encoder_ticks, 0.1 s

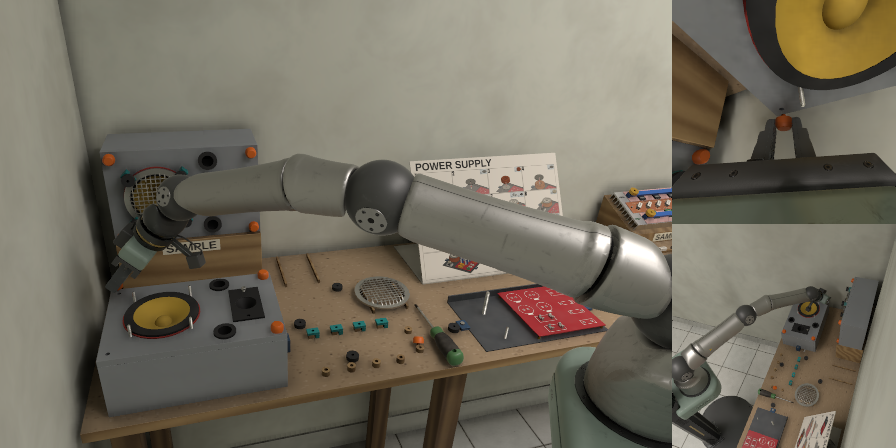R joints -2 74 -19 36 42 38 142, 898 -19 151, 60 14 -79, -24 97 0, 20. Torso joints 566. Base. Camera 295 597 670, 26 -85 -45, -95 -31 4
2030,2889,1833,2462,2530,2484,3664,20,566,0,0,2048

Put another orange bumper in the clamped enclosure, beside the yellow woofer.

2031,2891,1835,2462,2531,2482,3662,0,566,0,0,2048
